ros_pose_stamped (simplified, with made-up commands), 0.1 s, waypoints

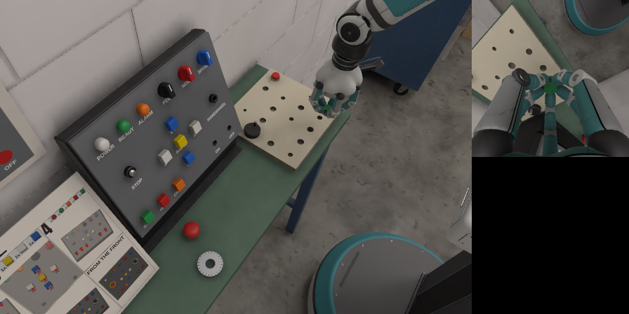R 501 -13 110, 1 0 -100, 2 100 0, 18, tips 0 -17 146, 16 -5 146, 10 14 145, -10 14 146, -17 -5 146. Base. Camera 341 665 831, 30 -47 -83, -82 -58 4
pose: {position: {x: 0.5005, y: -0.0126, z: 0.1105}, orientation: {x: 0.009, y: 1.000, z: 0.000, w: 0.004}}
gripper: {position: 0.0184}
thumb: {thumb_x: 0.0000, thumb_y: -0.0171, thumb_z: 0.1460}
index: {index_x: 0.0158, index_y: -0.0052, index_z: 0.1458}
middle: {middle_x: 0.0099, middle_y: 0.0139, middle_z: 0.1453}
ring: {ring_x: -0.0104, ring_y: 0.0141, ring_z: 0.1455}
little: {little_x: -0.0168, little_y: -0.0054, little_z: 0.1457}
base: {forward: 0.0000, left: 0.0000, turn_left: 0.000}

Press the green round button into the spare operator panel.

pose: {position: {x: 0.4832, y: 0.0312, z: 0.1368}, orientation: {x: 0.009, y: 1.000, z: 0.002, w: 0.001}}
gripper: {position: 0.0038}
thumb: {thumb_x: 0.0000, thumb_y: -0.0031, thumb_z: 0.1380}
index: {index_x: -0.0022, index_y: 0.0008, index_z: 0.1338}
middle: {middle_x: -0.0011, middle_y: -0.0011, middle_z: 0.1343}
ring: {ring_x: 0.0006, ring_y: -0.0009, ring_z: 0.1345}
little: {little_x: 0.0012, little_y: -0.0004, little_z: 0.1347}
base: {forward: 0.0003, left: 0.0000, turn_left: -0.001}
